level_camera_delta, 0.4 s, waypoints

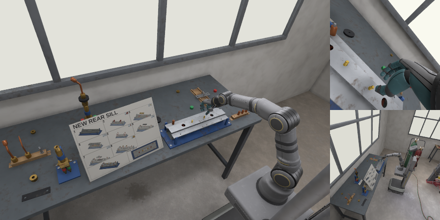R 298 842 928, -1 100 3, -47 -3 88, 25, tips 12 21 105, 20 58 105, 5 58 105. Base. Camera 960, 4 67 74, 100 -7 0

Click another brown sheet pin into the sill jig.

R660505555498500499499t500500500i500500500m500500500 B500500500
